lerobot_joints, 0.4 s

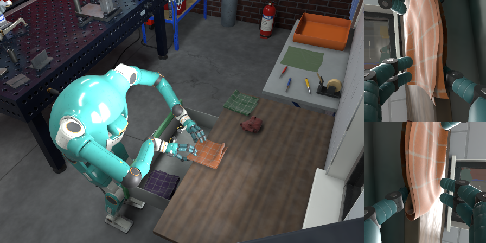R joints 88 24 -94 107 -14 -89 104, 520 87 791, 92 25 -30, 29 8 95, 39, tips 0 -28 145, 12 28 147, -12 28 147. L joints 22 57 -22 121 9 -21 40, 527 194 791, 82 -48 -30, -26 14 -96, 33, tips 0 25 144, 12 -25 146, -12 -26 146. Torso joints 396. Base. Camera 958 -872 2078, -32 64 -70, 91 42 -4
{"right_j1.pos": 88.4, "right_j2.pos": 24.1, "right_j3.pos": -94.0, "right_j4.pos": 107.0, "right_j5.pos": -13.5, "right_j6.pos": -89.1, "right_j7.pos": 104.3, "right_grip.pos": 31, "right_thumb_x.pos": 0.0, "right_thumb_y.pos": -28.2, "right_thumb_z.pos": 145.4, "right_index_x.pos": 11.5, "right_index_y.pos": 27.9, "right_index_z.pos": 146.7, "right_middle_x.pos": -11.5, "right_middle_y.pos": 27.9, "right_middle_z.pos": 146.8, "left_j1.pos": 21.8, "left_j2.pos": 56.5, "left_j3.pos": -21.8, "left_j4.pos": 121.2, "left_j5.pos": 9.2, "left_j6.pos": -20.7, "left_j7.pos": 40.4, "left_grip.pos": 26, "left_thumb_x.pos": 0.0, "left_thumb_y.pos": 24.8, "left_thumb_z.pos": 144.4, "left_index_x.pos": 11.5, "left_index_y.pos": -24.8, "left_index_z.pos": 146.0, "left_middle_x.pos": -11.5, "left_middle_y.pos": -25.9, "left_middle_z.pos": 145.7, "t1.pos": 396.4, "forward.pos": 0.0, "left.pos": 0.0, "turn_left.pos": 0.0}

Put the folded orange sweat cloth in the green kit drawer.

{"right_j1.pos": 88.5, "right_j2.pos": 24.4, "right_j3.pos": -93.7, "right_j4.pos": 107.7, "right_j5.pos": -13.3, "right_j6.pos": -89.5, "right_j7.pos": 103.9, "right_grip.pos": 22, "right_thumb_x.pos": 0.0, "right_thumb_y.pos": -23.1, "right_thumb_z.pos": 145.3, "right_index_x.pos": 11.5, "right_index_y.pos": 22.8, "right_index_z.pos": 146.6, "right_middle_x.pos": -11.5, "right_middle_y.pos": 22.1, "right_middle_z.pos": 146.8, "left_j1.pos": 21.6, "left_j2.pos": 57.1, "left_j3.pos": -21.4, "left_j4.pos": 121.8, "left_j5.pos": 9.6, "left_j6.pos": -21.0, "left_j7.pos": 40.6, "left_grip.pos": 4, "left_thumb_x.pos": 0.0, "left_thumb_y.pos": 14.5, "left_thumb_z.pos": 143.4, "left_index_x.pos": 11.5, "left_index_y.pos": -15.3, "left_index_z.pos": 145.1, "left_middle_x.pos": -11.5, "left_middle_y.pos": -16.1, "left_middle_z.pos": 145.2, "t1.pos": 396.3, "forward.pos": -0.1, "left.pos": 0.0, "turn_left.pos": 0.0}
